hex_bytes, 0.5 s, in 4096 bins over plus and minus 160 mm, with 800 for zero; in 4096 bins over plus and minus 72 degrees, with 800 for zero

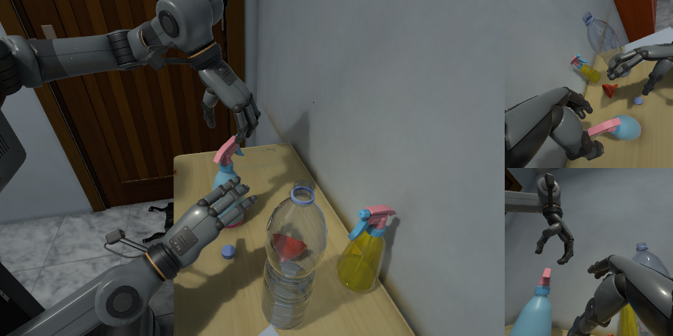R -55 379 381, 45 34 82, 59 -81 1, 96, tips 17 -13 122, 29 106 123, 6 107 125, -18 107 121. L -53 282 514, -11 96 24, -89 -20 41, 56, tips 17 -11 124, 27 -83 125, 6 -83 125, -16 -83 121. Camera 1302, 1 60 80, 100 -1 0

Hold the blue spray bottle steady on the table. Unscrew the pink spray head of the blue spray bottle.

7FD565BA29CA947CC80008008008008008008008008008008008008007FE7FE8047FE7FD8046BC800800800800800800800800800800800800
